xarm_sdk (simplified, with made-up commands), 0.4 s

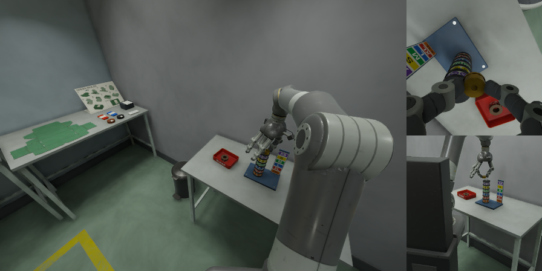R 606 -148 1058, -1 1 -100, -38 92 1, 24, tips 0 -25 175, 30 106 172, 0 23 177, -30 95 176. Base. Camera 28 160 1544, 82 4 -57, 4 -100 0
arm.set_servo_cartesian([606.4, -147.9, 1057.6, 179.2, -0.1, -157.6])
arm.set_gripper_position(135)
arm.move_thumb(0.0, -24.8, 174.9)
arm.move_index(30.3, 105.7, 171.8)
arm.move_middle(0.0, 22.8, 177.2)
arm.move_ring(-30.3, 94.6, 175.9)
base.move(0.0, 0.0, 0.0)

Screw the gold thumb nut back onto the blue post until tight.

arm.set_servo_cartesian([651.2, -163.6, 1059.2, 179.6, 0.0, -152.8])
arm.set_gripper_position(53)
arm.move_thumb(0.0, -4.3, 166.9)
arm.move_index(30.3, 107.7, 170.7)
arm.move_middle(0.0, -9.8, 162.2)
arm.move_ring(-30.3, 94.5, 176.0)
